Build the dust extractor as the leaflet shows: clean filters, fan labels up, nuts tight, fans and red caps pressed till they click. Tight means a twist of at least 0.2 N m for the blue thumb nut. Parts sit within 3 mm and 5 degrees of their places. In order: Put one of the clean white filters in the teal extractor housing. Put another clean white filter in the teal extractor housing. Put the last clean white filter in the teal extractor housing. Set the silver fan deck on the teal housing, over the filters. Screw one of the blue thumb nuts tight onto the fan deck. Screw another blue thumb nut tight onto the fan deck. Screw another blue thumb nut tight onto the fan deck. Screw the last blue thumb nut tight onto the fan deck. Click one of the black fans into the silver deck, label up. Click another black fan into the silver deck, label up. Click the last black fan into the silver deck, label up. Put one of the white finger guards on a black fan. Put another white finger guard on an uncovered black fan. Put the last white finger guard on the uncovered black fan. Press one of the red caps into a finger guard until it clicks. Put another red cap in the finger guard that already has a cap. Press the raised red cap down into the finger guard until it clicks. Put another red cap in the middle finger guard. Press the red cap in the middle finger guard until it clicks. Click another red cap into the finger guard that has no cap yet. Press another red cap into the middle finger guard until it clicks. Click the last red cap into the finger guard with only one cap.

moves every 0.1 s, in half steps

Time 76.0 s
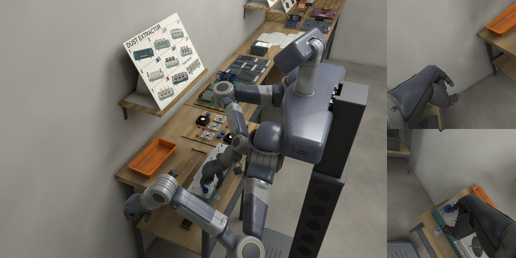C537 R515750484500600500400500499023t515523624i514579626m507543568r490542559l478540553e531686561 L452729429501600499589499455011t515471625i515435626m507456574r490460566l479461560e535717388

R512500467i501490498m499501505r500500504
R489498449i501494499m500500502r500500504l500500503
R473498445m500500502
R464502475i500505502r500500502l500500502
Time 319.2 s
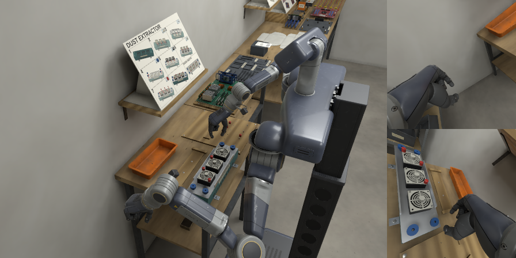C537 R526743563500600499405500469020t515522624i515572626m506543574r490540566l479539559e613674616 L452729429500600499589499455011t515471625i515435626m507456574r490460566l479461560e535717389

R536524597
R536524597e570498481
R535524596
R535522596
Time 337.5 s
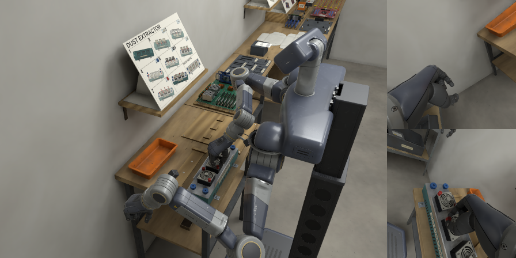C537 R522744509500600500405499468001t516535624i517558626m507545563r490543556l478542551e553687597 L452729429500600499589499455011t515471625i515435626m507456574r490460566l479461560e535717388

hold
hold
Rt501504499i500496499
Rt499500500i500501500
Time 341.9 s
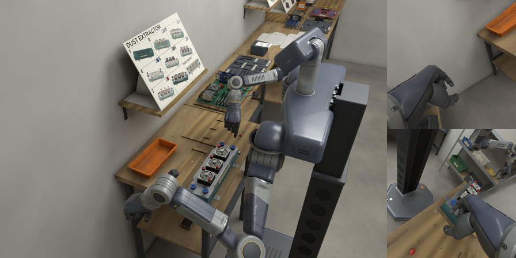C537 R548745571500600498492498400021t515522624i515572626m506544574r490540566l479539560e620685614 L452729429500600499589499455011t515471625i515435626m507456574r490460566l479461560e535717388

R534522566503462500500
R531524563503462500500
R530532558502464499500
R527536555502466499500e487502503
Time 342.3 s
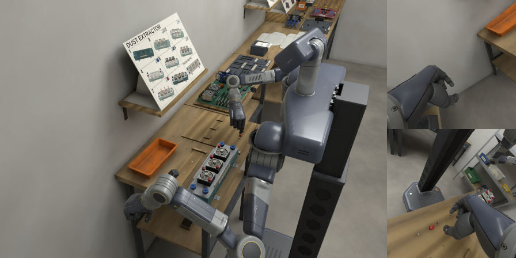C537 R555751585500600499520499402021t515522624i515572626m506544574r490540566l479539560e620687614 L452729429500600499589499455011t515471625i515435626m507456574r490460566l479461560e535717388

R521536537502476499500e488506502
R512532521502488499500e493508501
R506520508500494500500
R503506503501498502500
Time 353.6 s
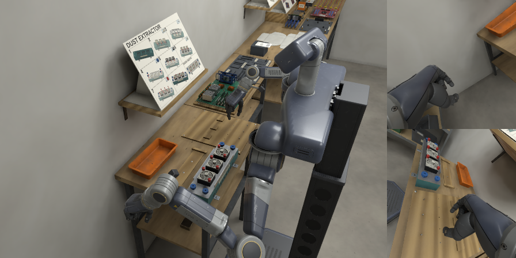C537 R548740598500600500416500445027t515518625i515576626m507544574r490541566l478539560e644682604 L452729429500600499589499455011t515471625i515435626m507456574r490460566l479461560e535717388

hold
hold
hold
hold
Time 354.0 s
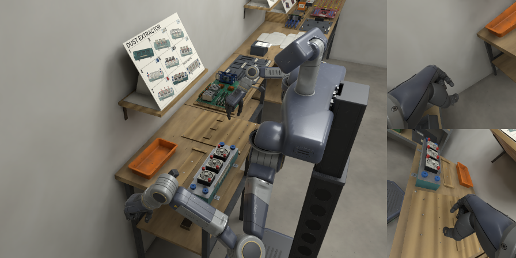C537 R548740598500600500416500445027t515518625i515576626m507544574r490541566l478539560e644682604 L452729429500600499589499455011t515471625i515435626m507456574r490460566l479461560e535717388

R502498499
hold
hold
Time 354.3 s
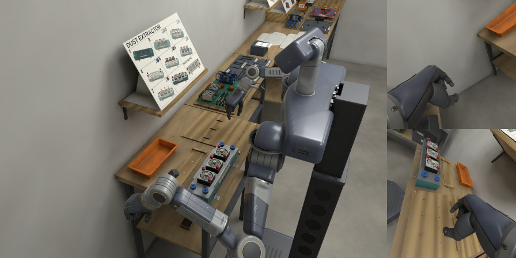C537 R548740598500600500416500445027t515518625i515576626m507544574r490541566l478539560e644682604 L452729429500600499589499455011t515471625i515435626m507456574r490460566l479461560e535717388

hold
hold
hold
hold
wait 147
done
